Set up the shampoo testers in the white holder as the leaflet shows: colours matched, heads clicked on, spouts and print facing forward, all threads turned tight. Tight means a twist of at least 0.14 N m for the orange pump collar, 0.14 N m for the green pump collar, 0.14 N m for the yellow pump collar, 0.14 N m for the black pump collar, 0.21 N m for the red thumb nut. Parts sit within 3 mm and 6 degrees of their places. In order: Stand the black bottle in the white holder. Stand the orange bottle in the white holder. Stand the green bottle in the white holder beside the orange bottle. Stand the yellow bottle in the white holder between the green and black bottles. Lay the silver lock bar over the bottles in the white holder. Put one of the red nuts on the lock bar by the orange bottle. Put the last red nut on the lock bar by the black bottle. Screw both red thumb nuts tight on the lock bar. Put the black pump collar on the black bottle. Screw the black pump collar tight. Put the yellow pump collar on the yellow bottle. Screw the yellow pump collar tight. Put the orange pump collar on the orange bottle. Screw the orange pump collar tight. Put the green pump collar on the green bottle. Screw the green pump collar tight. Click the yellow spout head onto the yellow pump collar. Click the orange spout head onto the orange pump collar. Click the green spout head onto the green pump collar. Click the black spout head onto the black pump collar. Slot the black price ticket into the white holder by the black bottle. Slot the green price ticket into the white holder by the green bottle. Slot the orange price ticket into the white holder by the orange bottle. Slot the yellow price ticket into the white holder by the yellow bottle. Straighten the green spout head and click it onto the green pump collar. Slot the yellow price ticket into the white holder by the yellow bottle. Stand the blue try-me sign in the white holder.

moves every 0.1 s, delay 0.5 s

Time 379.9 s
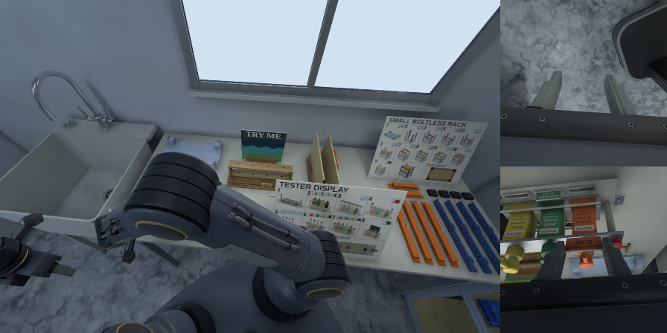C552 R425666319506587548401501511047e474557281 L369649275500600500600500491055e405539228 E475552

R501505499
hold
hold
hold
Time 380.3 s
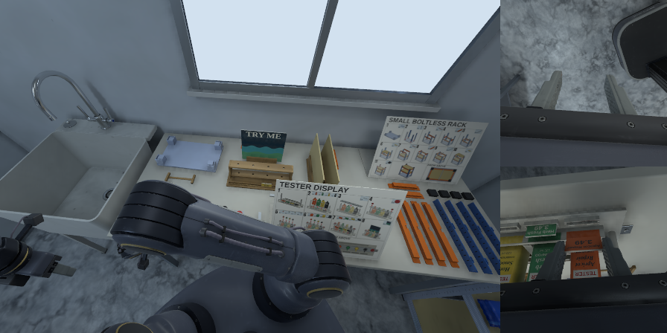C552 R425685319505587548401500510047e465569280 L369649275500600500600500491055e405539228 E475552

hold
R501498500
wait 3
R502503500500500500508
R502507499
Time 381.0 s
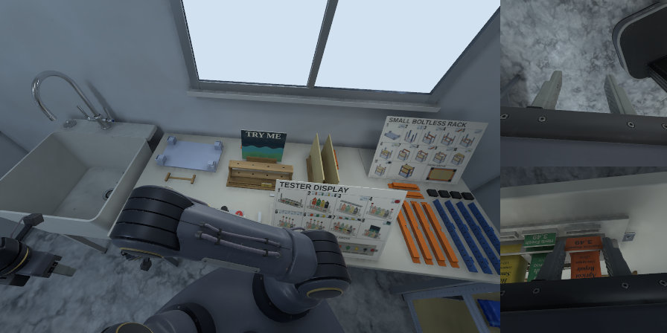C552 R425686319505587548401500510047e464570280 L369649275500600500600500491055e405539228 E475552

R501511499
R501512499
R502509501
R502503503
R502500504
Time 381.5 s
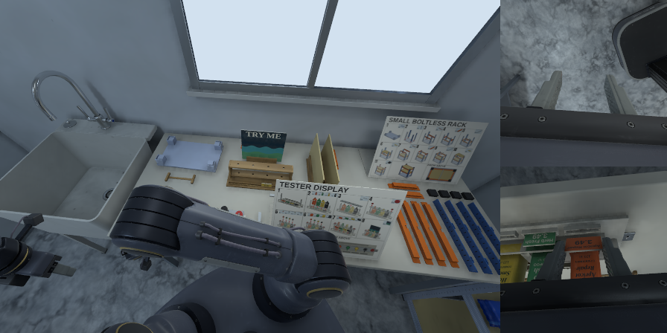C552 R425687319505587548401500510047e463571280 L369649275500600500600500491055e405539228 E475552

R502499506
R502500505500500500508 L501499500
R502500504
hold
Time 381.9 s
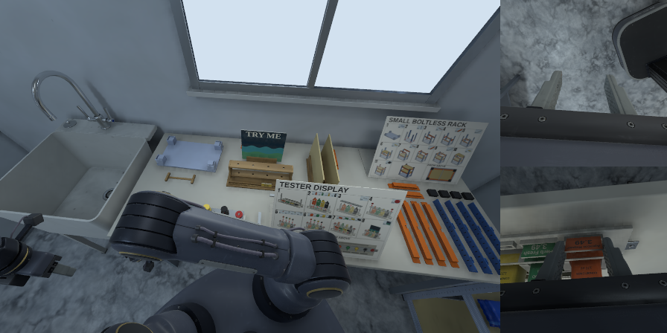C552 R425691319505587548401500510047e462573280 L369649275500600500600500491055e405539228 E475552

hold
hold
hold
hold
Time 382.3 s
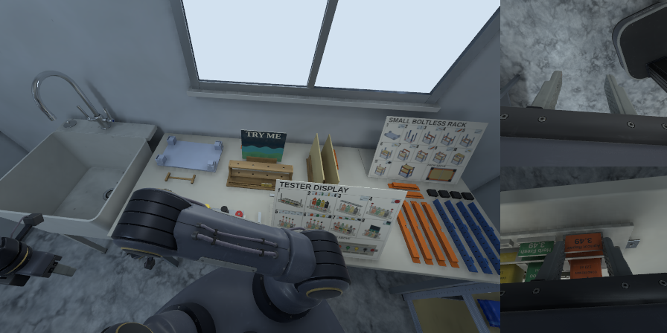C552 R425692321505588548401500510048e462573281 L369649275500600500600500491055e405539228 E475552

R501497499501500500492
R501495498
R501494500
R501493502e502496498
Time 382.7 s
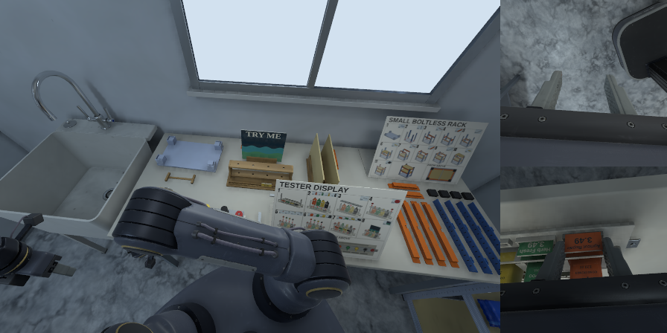C552 R425692321505588548401500510047e462573281 L369649275500600500600500491055e405539228 E475552

R501493504e501497498
R501494504501500500504e501498500
hold
hold
hold
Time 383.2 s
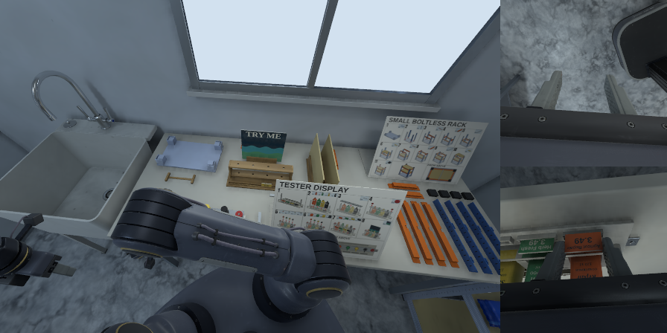C552 R425690321505587548401500510047e463572280 L369649275500600500600500491055e405539228 E475552

hold
hold
hold
hold
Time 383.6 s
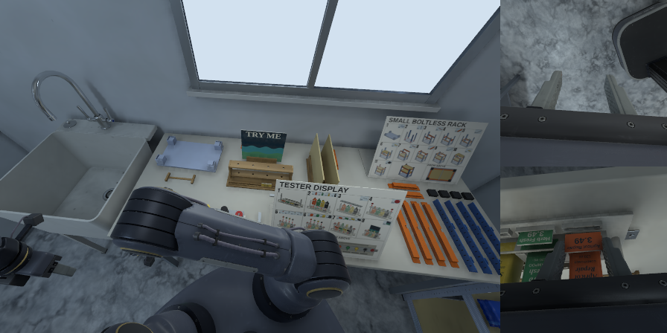C552 R425688323505587549401500510047e463571280 L369649275500600500600500491055e405539228 E475552

hold
R502501500
R502503500
R501505500
R501505499
R501504499
R501503500
R501504500
hold
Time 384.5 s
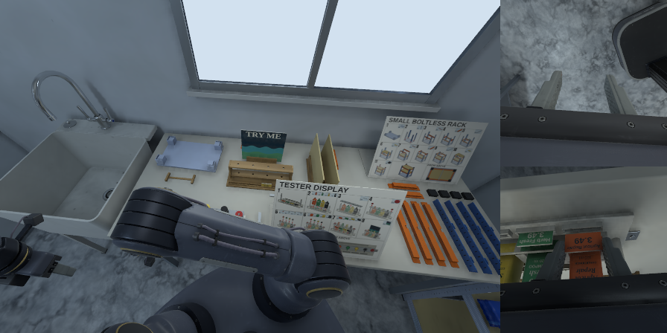C552 R425690323505587549401500510047e462572280 L369649275500600500600500491055e405539228 E475552

R501502499
hold
hold
hold
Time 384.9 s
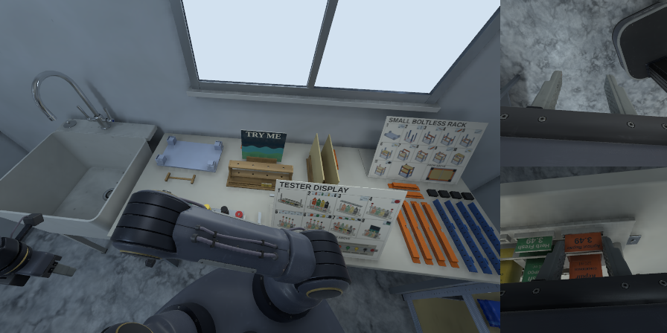C552 R425692323505587549401500510047e461574280 L369649275500600500600500491055e405539228 E475552

R501499500500500500510
R501499500500500500508
hold
hold
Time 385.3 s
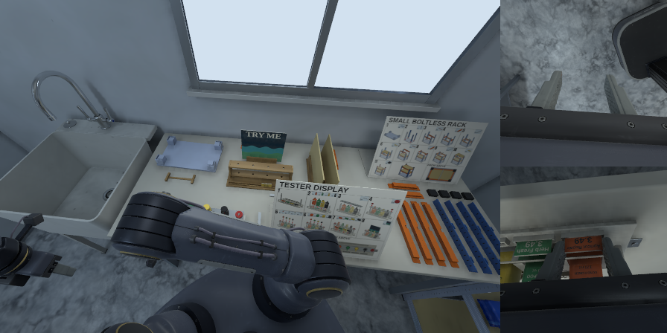C552 R425692323505587549401500510047e461575280 L369649275500600500600500491055e405539228 E475552

hold
hold
hold
hold
R501493496
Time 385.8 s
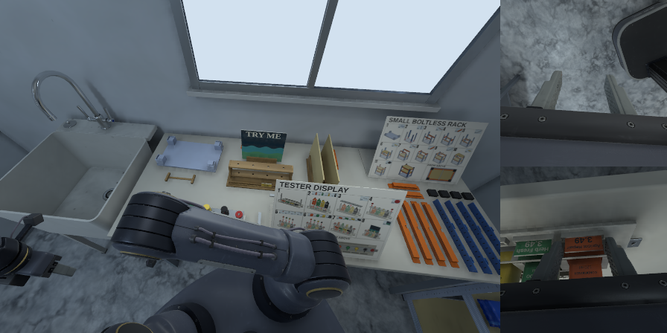C552 R425692323505587549401500510055e461575280 L369649275500600500600500491055e405539228 E475552

R501486492
R500474489
R500464490
R500453493499500501500
R502448498498500500500
R504446501497500500500
R508447504497500500500
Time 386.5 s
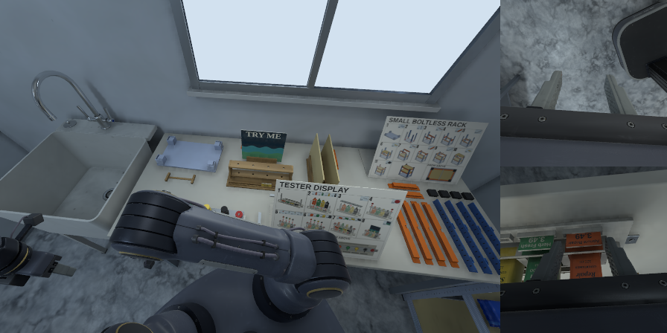C552 R425687320505587549401500510055e464570279 L369649275500600500600500491055e405539228 E475552

R519453509497500500500
R531462516496501500500
R540477522496501500500
R546489526496500500500e535481516
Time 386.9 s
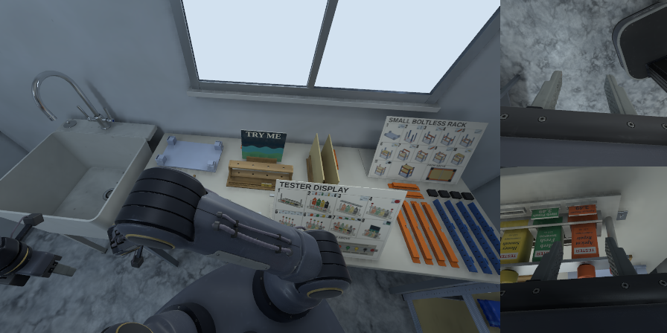C552 R425666319505588547400500510055e474556282 L369649275500600500600500491055e405539228 E475552

R549497526497500500500
R548499526497500501500
R548499526496500501500
R548500527496500500500
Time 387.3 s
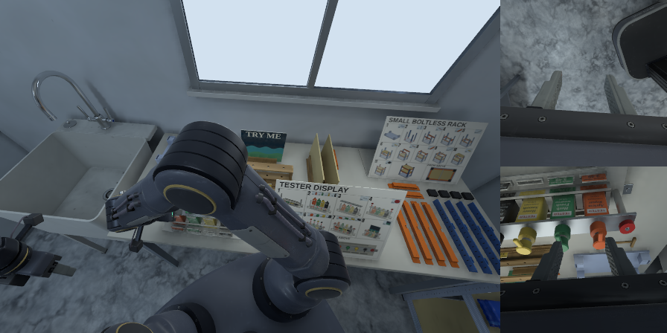C552 R439650326504591542401500510055e490544289 L369649275500600500600500491055e405539228 E475552

R550500527496500500500
R549500526497500500500
R549499526497501500500
R547499526497501500500
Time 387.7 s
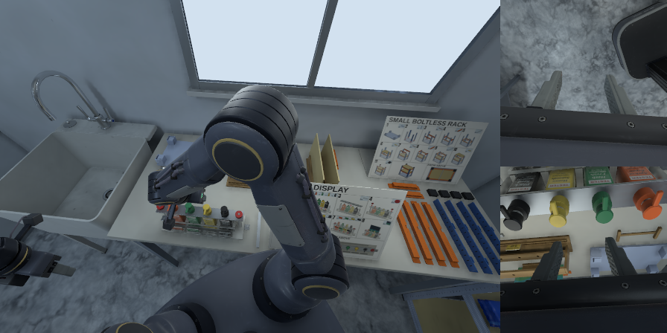C552 R456649336503593537400500510055e504538296 L369649275500600500600500491055e405539228 E475552

R548500527496500500500
R549500527496500501500
R548500526497500501500
R549500526497500500500e525502507
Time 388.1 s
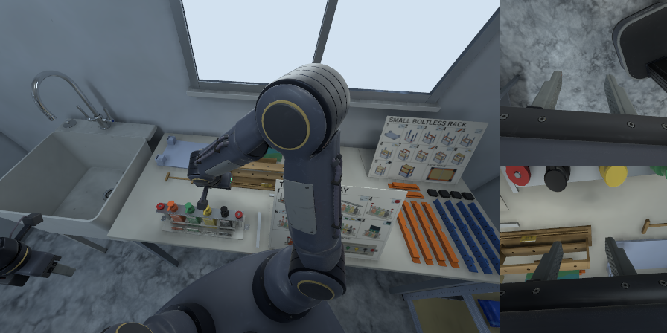C552 R476650348503595532401500510055e519535303 L369649275500600500600500491055e404539228 E475552

R547505526496500500500
R544512525496500500500
R537526520496500500500
R527539514497500500500
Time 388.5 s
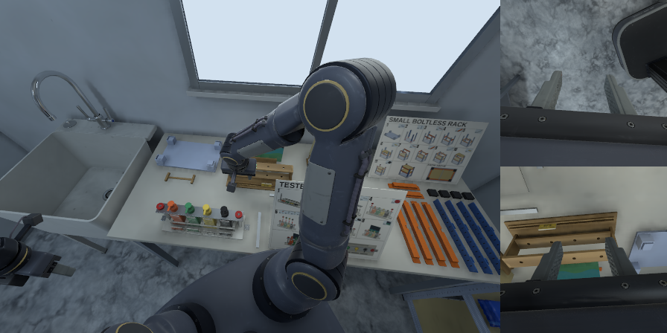C552 R498650361502596527401499510055e534535308 L369649275500600500600500491055e404539227 E475552

R515548507498500500500
R507551502498500500500
R502543499
R501530499499500500500
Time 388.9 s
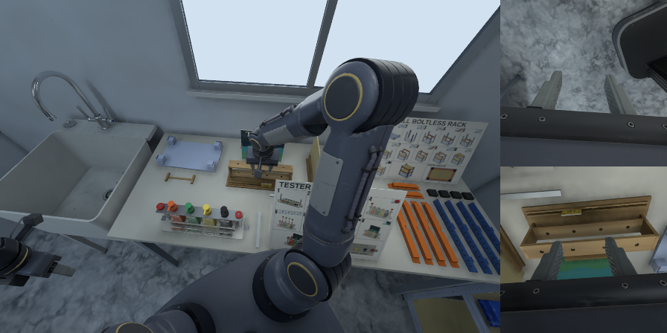C552 R515658370502598520401500510055e540539315 L369649275500600500600500491055e404539228 E475552

R500516499
R500505499
hold
hold
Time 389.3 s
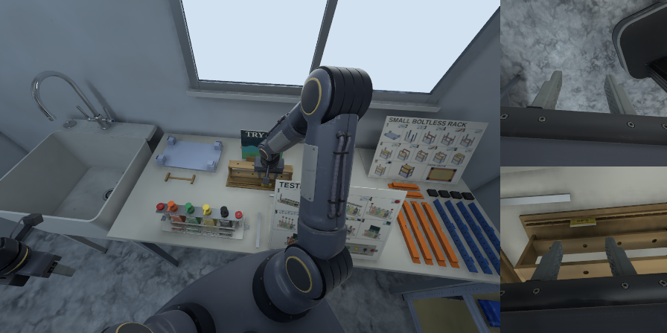C552 R518676372502598518401501510055e534549329 L369649275500600500600500491055e404539227 E475552

R501511503
R502523506
R502529506
R502527505
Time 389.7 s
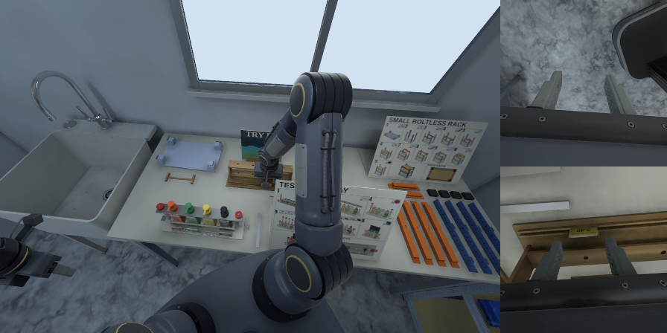C552 R518680372502599517401500510055e532551332 L369649275500600500600500491055e404539227 E475552

R501516503501500501500
R501506500
hold
R500499499500500500487
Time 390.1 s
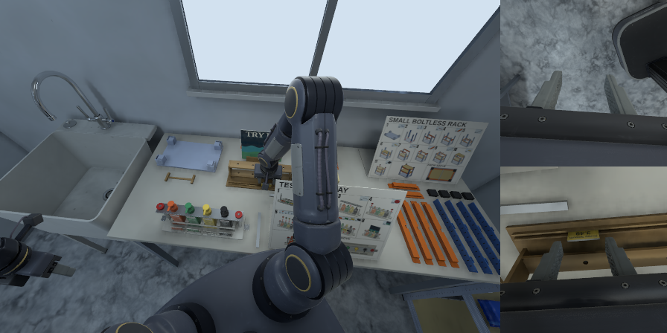C552 R518688374502599517401501510055e529557337 L369649275500600500600500491055e404539227 E475552

hold
hold
hold
hold
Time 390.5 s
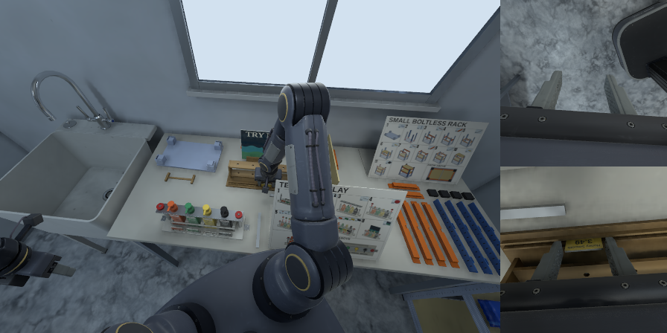C552 R518692374501598518401500510055e527561340 L369649275500600500600500491055e404539227 E475552

hold
R501499499500500500493
R501499499500500500504
hold
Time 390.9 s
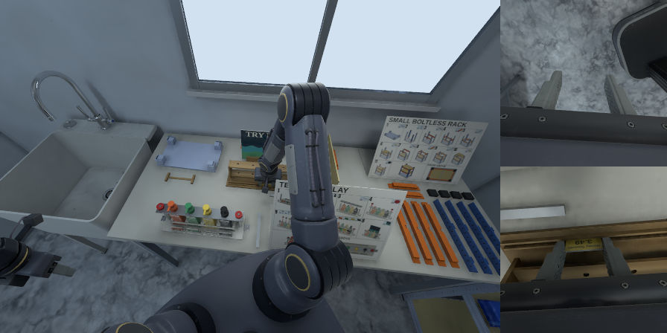C552 R518692374502598517401500510047e527561340 L369649275500600500600500491055e404539227 E475552

hold
R500500500
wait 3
R501492499
R501482498
R500468493e509476479
R498456487
R498448486
R498445488500500500500
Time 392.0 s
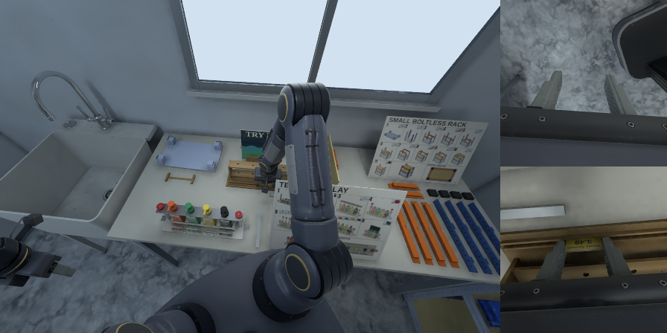C552 R518692374502598517401500510047e528560340 L369649275500600500600500491055e404539227 E475552

R499446490
R496446490501500500500
R489451486502500499500
R480458479503500499500
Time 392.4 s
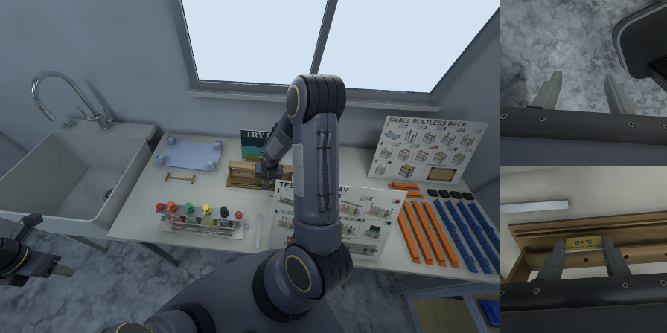C552 R518677371501598518401500510047e534547327 L369649275500600500600500491055e405539227 E475552

R471472472505500499500
R465485467506500500500
R461494465506500500500
R460497465506500499500
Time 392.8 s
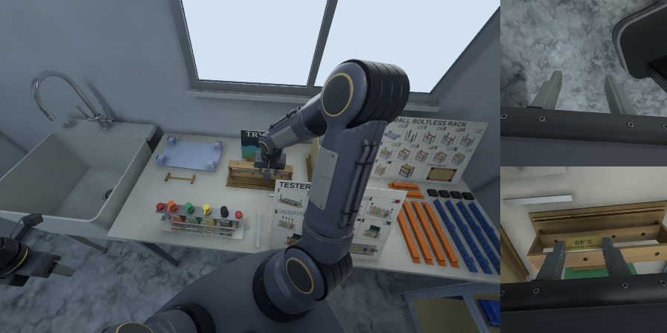C552 R516655367501598519401499510047e544537311 L369648275500600500600500491055e404539227 E475552

R459499463506500499500e473495493
R460500464506500500500e470496491
R461500464505500500500
R460499464505500500500
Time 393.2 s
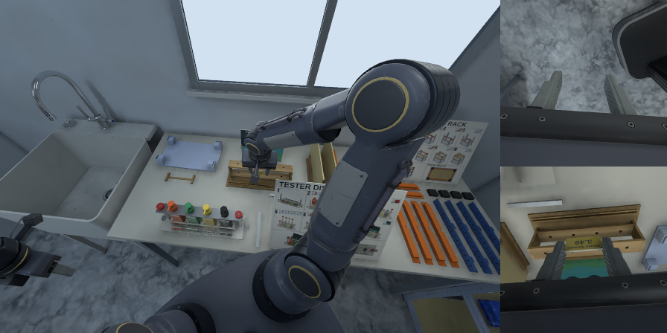C552 R503644355502596526401500510047e544533302 L369648275500600500600500491055e404539228 E475552

R460498464506500500500
R461500464506500500500
R462506465506500500500
R464514468505500500500
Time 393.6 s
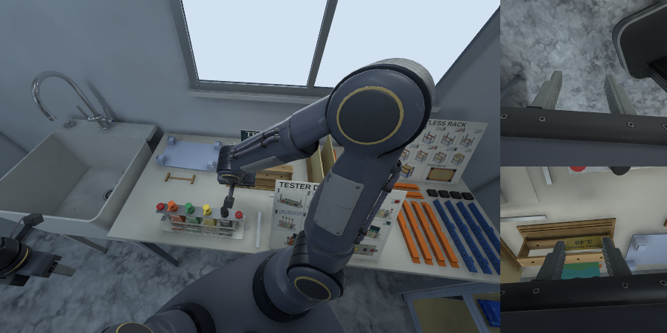C552 R484644338504593536401500510047e532532298 L369649275500600500600500491055e404539228 E475552

R471528473504500500500
R479541481503500500500e443520480
R490550490502500500500e445525482
R497553496e448530485
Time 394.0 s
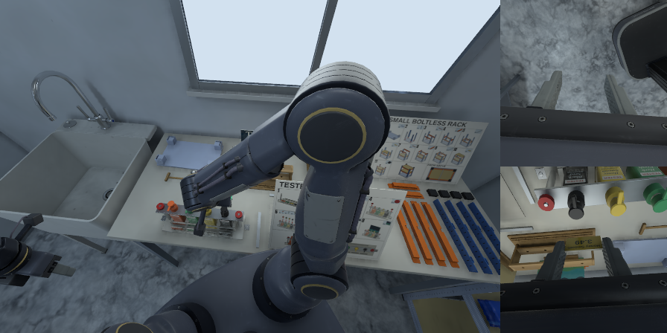C552 R469644325504590543401500510047e516533292 L369649275500600500600500491055e404539228 E475552

R501554499e453533486
R501551499
R502543499
R502530499
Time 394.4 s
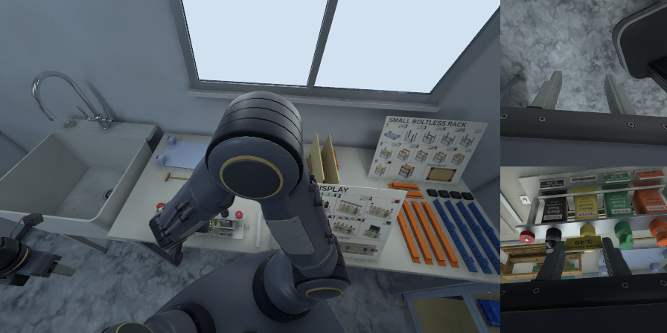C552 R458658315505587548401500510047e492541284 L369649275500600500600500491055e404539228 E475552

R501516500
hold
hold
hold
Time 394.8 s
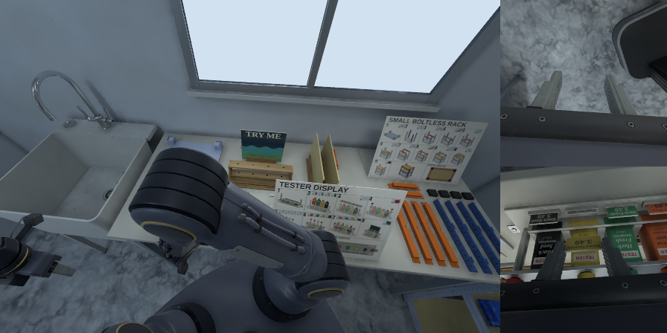C552 R458680315505587549401500511047e474555278 L369649275500600500600500491055e405539228 E475552

R502503499500500500508
R501507499
R501511500
R501512501
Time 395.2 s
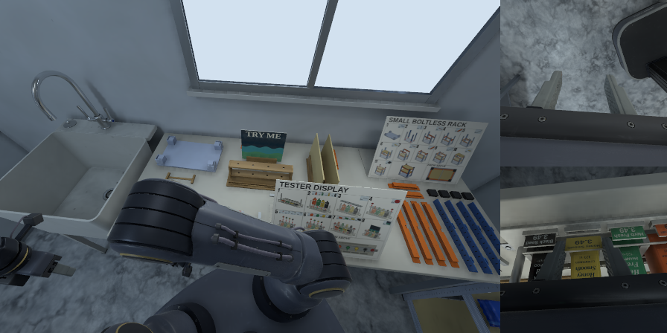C552 R457686315505587548401500510047e471559276 L369649275500600500600500491055e405539228 E475552

R501509502
R501503503
R502500504
R502499505
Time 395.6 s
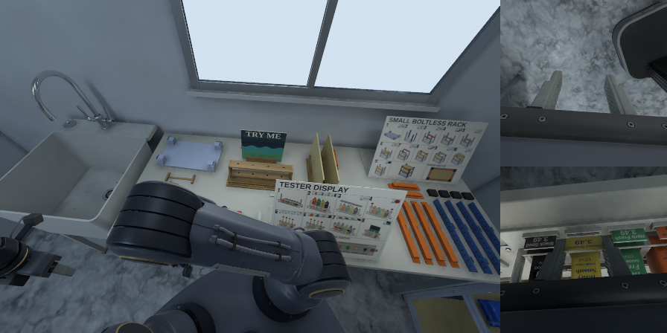C552 R457688315505587548401500510047e469561275 L369649275500600500600500491055e405539228 E475552

R502500505500500500508
R502500504
hold
hold
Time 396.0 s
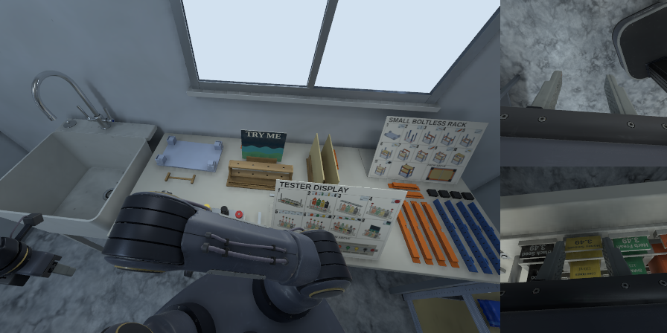C552 R458691316505588548401500510048e467564275 L369649275500600500600500491055e405539228 E475552

hold
R501498499501500500492
R501496498501502500500
R502495498500514500500
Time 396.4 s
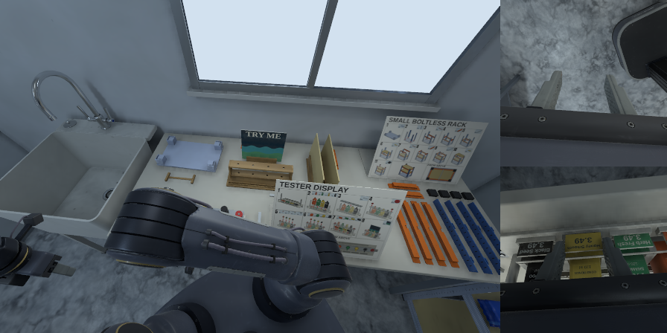C552 R458691317505588548401500510048e467564276 L369649275500600500600500491055e405539228 E475552

R504496498500528500500
R506498499500537500504
R506499497500540500500
R506499496500540500500
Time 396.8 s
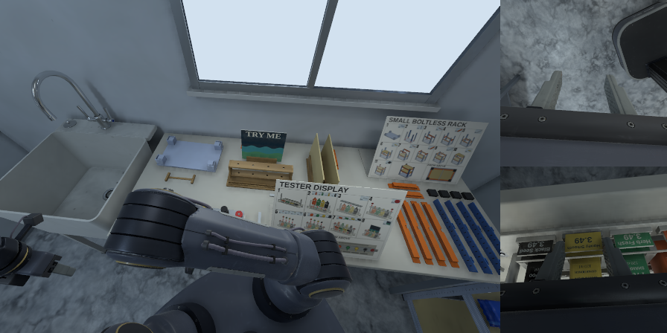C552 R458691317505587549401500511047e468563275 L369649275500600500600500491055e405539228 E475552

R505499496500540500500
R504499496499539500500
R503499496500540501500
R503499496500541500500
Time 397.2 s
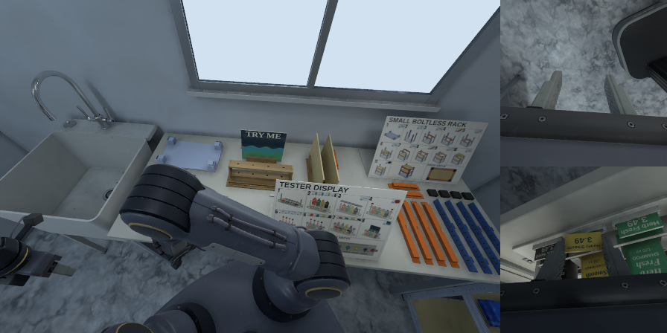C552 R459690317527587541417500556047e468564288 L369649275500600500600500491055e405539228 E475552

R503499495500541500500
R502500496499540500500
R502501499497542500500
R504501502495543500500
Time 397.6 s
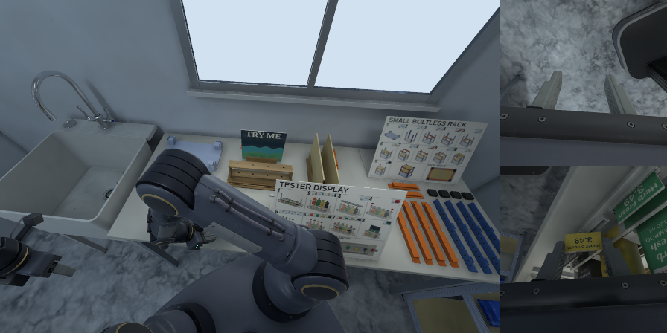C552 R461689315545587519461500592047e469568298 L369649275500600500600500491055e405539228 E475552

R507501505494546501500
R509501509494550502500
R510501512495553504500
R511501513495553505500
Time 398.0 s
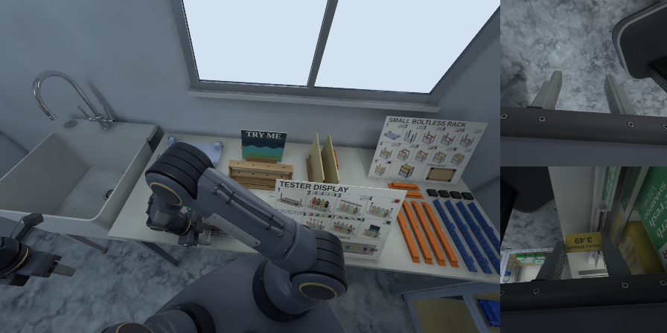C552 R459689312548588498514495599047e470570304 L369649276500600500600500491055e405539229 E475552

R499504493495499500500 B500500501
hold
hold
hold
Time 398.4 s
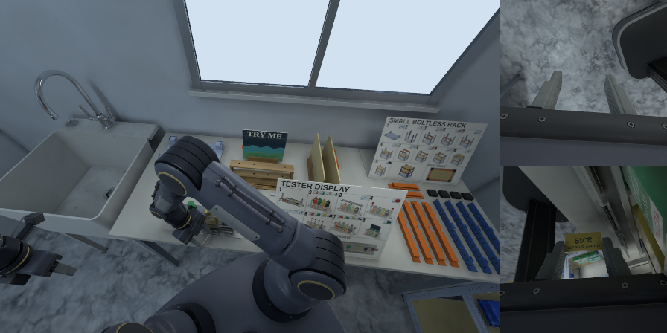C551 R458687311541589478558493581047e472569308 L370649276500600500600500491055e405539229 E475552

hold
hold
R500503495
R499503494
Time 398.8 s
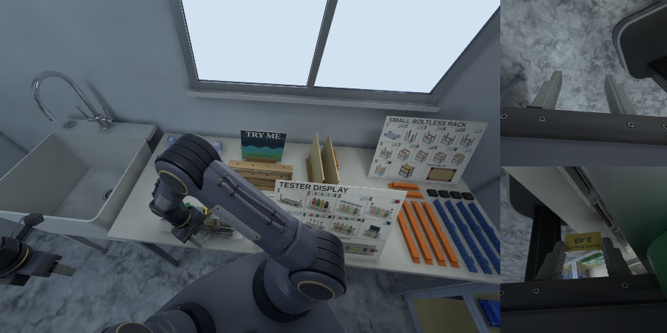C552 R457687309541589479557493582047e471569307 L369649275500600500600500491055e404539228 E475552

R499502493
R501499500500500500500
hold
hold
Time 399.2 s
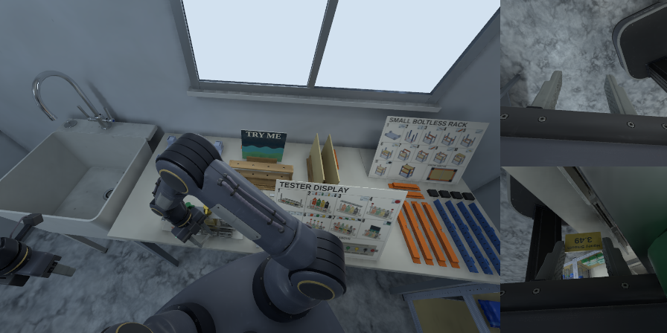C552 R457687309541589478558493581047e471569307 L369649275500600500600500491055e404539228 E475552

R502500500
hold
hold
hold
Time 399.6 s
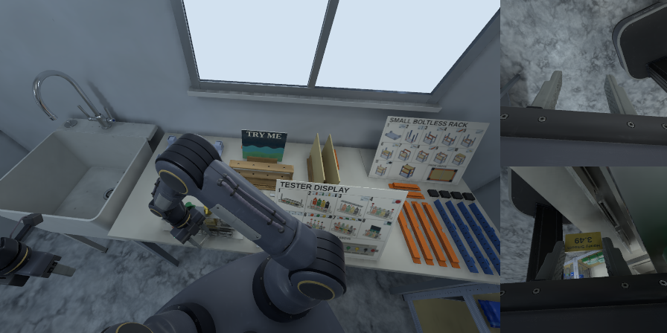C552 R457687308541588478558493581047e472569307 L369649275500600500600500491055e405539228 E475552

R500499498
R499499497
R498499496
R498499496
R498499495
R498499495
R498499495
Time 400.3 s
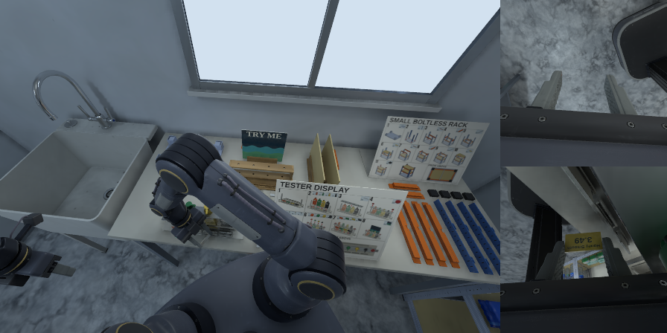C552 R457687308542588478558493581047e472569307 L369649275500600500600500491055e405539227 E475552

R498499495
R498499495
R498499495
R498499495
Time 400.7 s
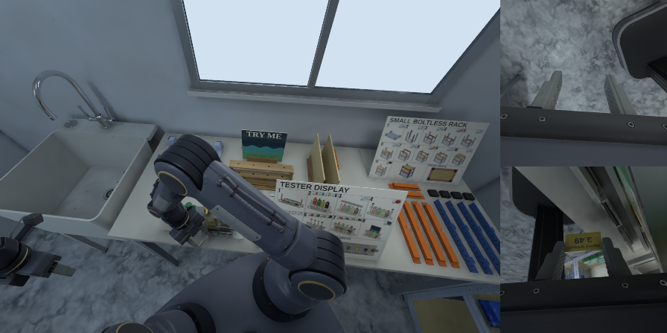C552 R455687306541588478558493581047e471569306 L369649275500600500600500491055e405539228 E475552

R498499495
R498499495
R498499495
R498499495
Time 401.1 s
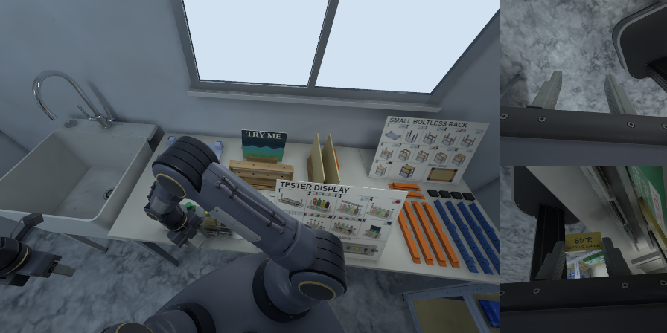C552 R454687305541588478558493581047e471569305 L369649275500600500600500491055e405539228 E475552

R498499495
R498499495
R497499495
R497499495
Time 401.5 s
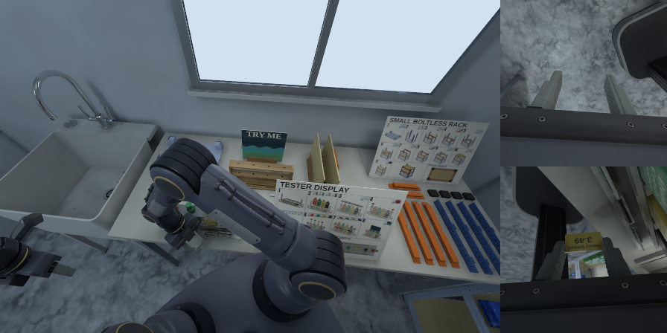C552 R453686303541588478558493581047e470569303 L369649275500600500600500491055e405539228 E475552

R498499495
R498499495
R498499495
R498499495
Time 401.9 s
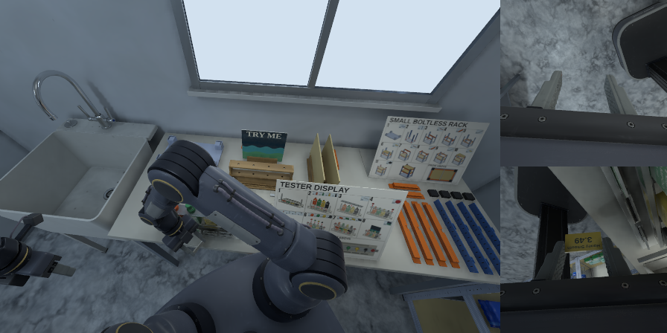C552 R451686301542588478558493581047e469569302 L369649275500600500600500491055e405539228 E475552

R498499495
R498499495
R498499495
R498499496
